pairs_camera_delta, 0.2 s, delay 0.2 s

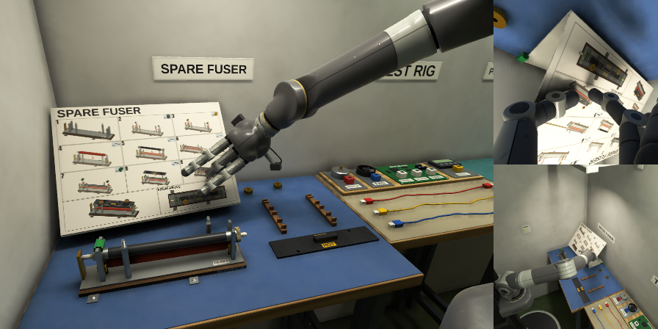R -78 12 783, -67 56 49, -41 28 -87, 14, tips 0 -7 165, 30 125 157, 0 30 178, -30 120 161. Camera 440, 3 -92 -39

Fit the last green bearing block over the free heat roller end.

position x=+0 y=+4 z=+14 rotation rx=-0.6 ry=+0.1 rz=-0.1 grip=+65 thumb thumb_x=+0 thumb_y=-64 thumb_z=+12 index index_x=+0 index_y=+0 index_z=+0 middle middle_x=+0 middle_y=+1 middle_z=+0 ring ring_x=+0 ring_y=+5 ring_z=-5
